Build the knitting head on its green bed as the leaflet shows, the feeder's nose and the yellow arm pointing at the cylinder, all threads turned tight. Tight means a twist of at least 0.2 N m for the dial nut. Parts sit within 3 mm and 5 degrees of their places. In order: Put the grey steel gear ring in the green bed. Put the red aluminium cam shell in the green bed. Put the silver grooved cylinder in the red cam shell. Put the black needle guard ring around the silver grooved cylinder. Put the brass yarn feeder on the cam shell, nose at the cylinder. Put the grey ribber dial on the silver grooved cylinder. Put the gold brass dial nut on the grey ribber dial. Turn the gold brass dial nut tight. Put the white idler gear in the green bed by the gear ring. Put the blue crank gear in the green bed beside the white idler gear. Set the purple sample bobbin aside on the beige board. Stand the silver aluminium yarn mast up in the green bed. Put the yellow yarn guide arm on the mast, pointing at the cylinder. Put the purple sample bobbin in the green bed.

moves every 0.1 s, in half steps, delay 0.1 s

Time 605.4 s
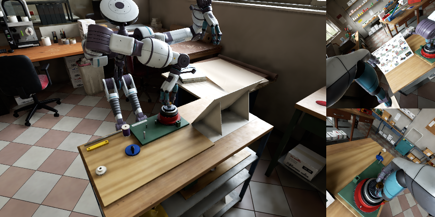C533 R508648487500600499434500425020t522535653i534576655m509576655e423555477 L575579577500600499451500587119t521514652i530370654m506370654e570593692

R498498499498390499500t500498500i500501500m500502500
R498498499498386499500t500495500i500506500m500507500e403482471
R498498499498386499500t499496500m500508500e392492468
R500498500499386497500t499499500m500505500e379502466
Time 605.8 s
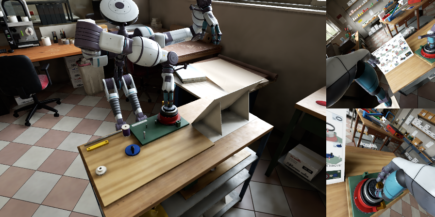C533 R508648487500600499503499400028t522532653i534581655m509581655e406551472 L575579577500600499451501587119t521514652i530370654m506370654e570593692

R498500499501386498500t499501500i499501500
R496500498501388498500t500502500e376526469
R496498498501398498500
R498498499501410498500t500501500e420514487
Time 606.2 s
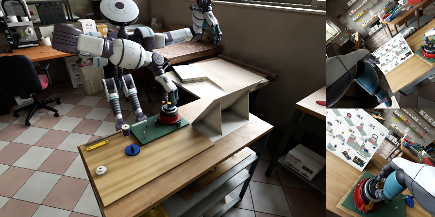C533 R508648487500600498573499432031t522532653i534583655m509584655e384554467 L575579577500600499451501587119t521514652i530370654m506370654e570593692

R500500500501422498500e444500496
R501500498502432496500e460492501
R501500498503440499500
R500500496503444499500
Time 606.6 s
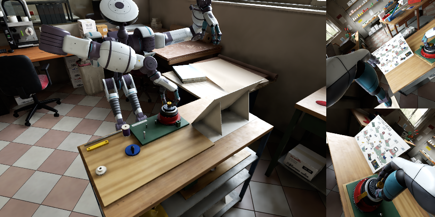C533 R508648487501600498598499479030t522533653i534583655m509584655e376554466 L575579577500600499451500587119t521514652i530370654m506370654e570593692

R502498496501444498500e479558479
R502500496501444498500e476602467
R499502497503442499500e479630464
R499502497502442501500e494626471
